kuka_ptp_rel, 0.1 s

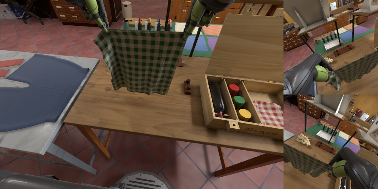R joints 121 35 -89 99 88 -78 73, 506 -70 352, 0 24 -97, 100 -2 -1, 0, tips 15 40 124, 17 50 125, 7 45 63, -10 43 56, -22 42 51. L joints 115 54 -82 100 92 -78 56, 508 190 356, 0 -32 -95, -100 0 0, 0, tips 17 -40 125, 17 -53 126, 6 -44 72, -10 -41 64, -22 -39 58. Torso joints 365. Base. Head 8 50. Camera 99 12 529, 63 9 -77, 14 -99 0

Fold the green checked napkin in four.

; hold
